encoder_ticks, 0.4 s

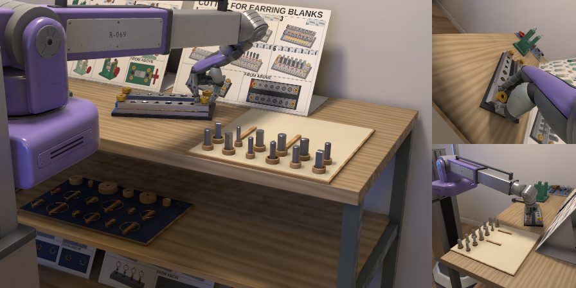R joints 11 82 240 35 -99 -115, 707 -27 56, -1 3 -100, -25 97 3, 22, tips 15 28 122, 24 65 123, 6 65 123, -8 31 78, -18 32 70. Torso joints 702. Base. Camera -864 -854 626, 83 42 -37, 45 -89 1
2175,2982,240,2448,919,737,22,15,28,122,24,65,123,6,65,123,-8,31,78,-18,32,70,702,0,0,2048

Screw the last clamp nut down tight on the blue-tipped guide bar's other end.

2193,2975,186,2495,1109,976,4,18,52,113,22,54,121,6,54,119,-8,30,74,-17,31,66,702,0,0,2048
